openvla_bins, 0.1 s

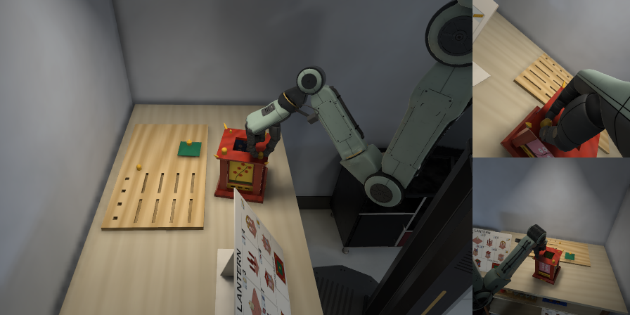R 73 -16 1002, -3 75 66, -99 4 -9, 5, tips 19 38 149, 21 70 150, 8 54 76, -13 52 67. Base. Camera 846, 3 -75 -66

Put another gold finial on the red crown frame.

128 128 128 128 128 128 0 128 128 128 128 128 128 128 128 128 128 128 128 128 128 128
